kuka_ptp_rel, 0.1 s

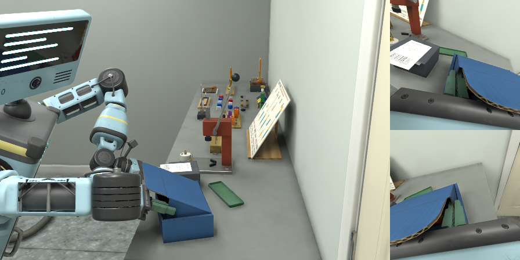R joints 125 28 -118 134 -163 95 122, 507 -109 101, 91 -1 -41, -4 -100 -8, 2. L joints 139 16 -131 133 -154 90 137, 508 96 103, 91 2 -41, 4 -100 5, 2. Torso joints 405. Base. Camera 391 -1127 687, 18 93 -32, 98 -19 -2

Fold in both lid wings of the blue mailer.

R: PTP_REL {A1 3.44, A2 -4.35, A3 -6.31, A4 -0.28, A5 -0.01, A6 -0.24, A7 7.01}
R: GRIP(2.9)
L: PTP_REL {A1 -1.67, A2 -1.31, A3 -1.53, A4 -0.26, A5 -2.60, A6 2.28, A7 1.57}
L: GRIP(2.6)
SET_torso({t1 2.9})
